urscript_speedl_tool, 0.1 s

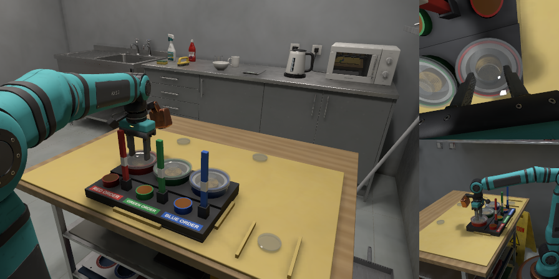R -221 429 828, 0 100 0, -89 0 46, 52. Camera 527, 1 41 91, 100 -2 0

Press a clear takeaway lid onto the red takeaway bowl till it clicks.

speedl(in_tool([0.000, 0.000, 0.000, 0.00, 0.00, 0.00]), a=5)
rq_move(135)
